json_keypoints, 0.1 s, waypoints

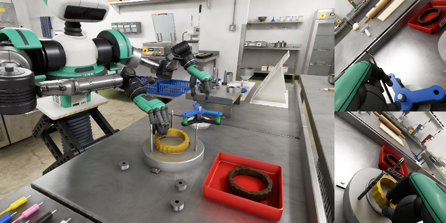R 519 -4 64, 26 -2 -97, 96 -7 26, 6, tips 16 36 124, 20 57 126, 3 57 125, -12 62 120, -27 53 109. L 536 238 121, 6 -2 -100, -100 4 -6, 20, tips 15 -22 125, 15 -71 126, 7 -43 74, -10 -40 66, -21 -39 60. Base. Camera 905 -506 369, -55 76 -35, 81 58 0
{"right": {"points": [487.9, -1.0, 180.0, 506.3, -2.9, 60.7, 531.4, -4.8, 67.4], "thumb": [16.3, 35.9, 123.7], "index": [20.5, 56.9, 126.1], "middle": [3.0, 57.0, 125.1], "ring": [-12.5, 62.2, 120.4], "little": [-27.2, 52.7, 109.0]}, "left": {"points": [528.6, 240.3, 240.5, 515.9, 239.2, 119.5, 555.5, 237.8, 121.9], "thumb": [15.4, -22.3, 124.6], "index": [15.4, -70.8, 125.6], "middle": [6.6, -43.2, 74.1], "ring": [-9.8, -40.2, 65.6], "little": [-21.5, -38.7, 59.6]}, "base": [0.0, 0.0, 0.000]}

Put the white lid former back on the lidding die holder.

{"right": {"points": [491.6, -1.5, 174.4, 513.4, -3.7, 56.0, 532.7, -5.2, 61.3], "thumb": [18.8, 72.2, 104.2], "index": [19.0, 30.4, 112.7], "middle": [4.7, 42.0, 116.1], "ring": [-11.9, 61.2, 120.1], "little": [-27.9, 53.6, 108.7]}, "left": {"points": [529.7, 239.9, 240.7, 516.5, 239.2, 119.7, 556.5, 238.3, 122.0], "thumb": [15.4, -21.9, 124.0], "index": [15.8, -71.2, 125.6], "middle": [6.6, -43.8, 73.6], "ring": [-9.9, -40.1, 65.4], "little": [-21.2, -38.7, 59.6]}, "base": [-0.1, 0.3, 0.000]}
